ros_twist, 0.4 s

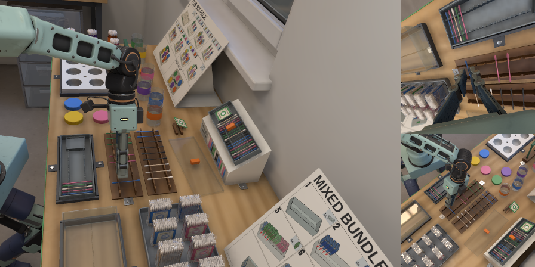R 402 17 54, 9 -33 -94, -25 91 -34, 11. Camera 480 -592 701, 13 77 -63, 98 -2 18

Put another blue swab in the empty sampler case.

twist: {linear: {x: 0.021, y: 0.003, z: -0.014}, angular: {x: 0.00, y: 0.00, z: 0.00}}
gripper: {position: 0.011}
